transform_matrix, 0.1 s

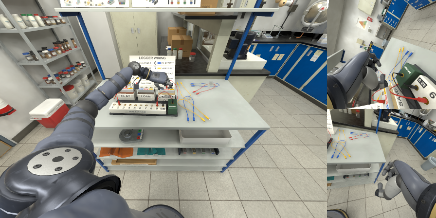R 499 -300 300, 0 35 -94, 100 0 0, 15, tips 17 26 106, 17 68 108, 6 44 74, -9 40 66, -22 39 60. L 642 334 203, 49 -19 -85, -22 92 -33, 15, tips 17 -26 106, 18 -68 108, 7 -43 74, -10 -40 66, -21 -39 60. Base. Head 31 42. Camera 122 43 570, 64 38 -67, 52 -86 0
right matrix: -0.002 1.000 -0.003 0.499 0.939 0.003 0.345 -0.300 0.345 -0.002 -0.939 0.300; gripper: 0.015; thumb: 0.017 0.026 0.106; index: 0.017 0.068 0.108; middle: 0.006 0.044 0.074; ring: -0.009 0.040 0.066; little: -0.022 0.039 0.060
left matrix: -0.841 -0.225 0.492 0.642 -0.354 0.917 -0.186 0.334 -0.409 -0.331 -0.850 0.203; gripper: 0.015; thumb: 0.017 -0.026 0.106; index: 0.018 -0.068 0.108; middle: 0.007 -0.043 0.074; ring: -0.010 -0.040 0.066; little: -0.021 -0.039 0.060
base: 0.000 0.000 0.000
head: 0.542 0.734

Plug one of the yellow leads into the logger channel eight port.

right matrix: -0.003 1.000 -0.003 0.499 0.938 0.004 0.346 -0.300 0.346 -0.002 -0.938 0.300; thumb: 0.017 0.026 0.107; index: 0.018 0.068 0.108; middle: 0.007 0.044 0.074; ring: -0.009 0.041 0.065; little: -0.021 0.039 0.060
left matrix: -0.867 -0.325 0.378 0.647 -0.407 0.899 -0.163 0.320 -0.287 -0.295 -0.911 0.202; middle: 0.007 -0.043 0.073; little: -0.021 -0.039 0.059
